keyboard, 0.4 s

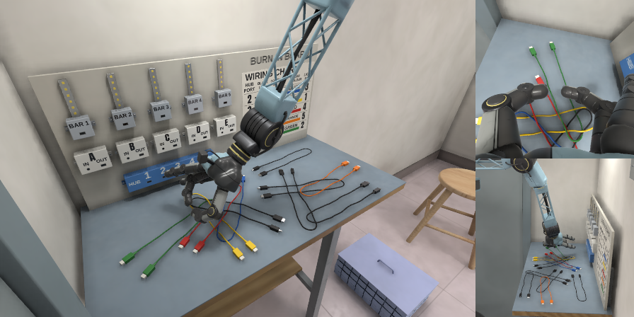R -137 428 466, -68 67 -30, -51 -14 85, 22, tips 0 -24 158, 30 124 157, 0 21 160, -30 122 160. Camera 505, -2 51 86, 100 3 0

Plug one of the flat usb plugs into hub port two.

> d91 r17 w56 i1 e8 l2
